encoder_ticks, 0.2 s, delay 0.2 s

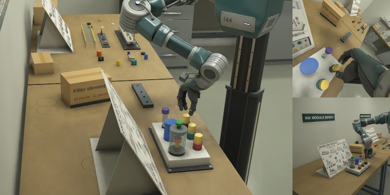R joints 80 13 -115 110 -89 99 36, 314 -31 114, 2 0 -100, -42 -91 -1, 31, tips 15 24 124, 24 70 126, 6 70 125, -10 40 62, -21 40 57. Torso joints 840. Base. Camera 1503 671 803, -72 -54 -43, -61 79 5
2955,2191,742,3300,1039,3172,2459,31,15,24,124,24,70,126,6,70,125,-10,40,62,-21,40,57,840,0,0,2048

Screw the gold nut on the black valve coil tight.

2962,2193,746,3304,1052,3176,2456,31,15,24,124,24,69,125,6,70,125,-10,40,66,-21,40,59,839,0,0,2048
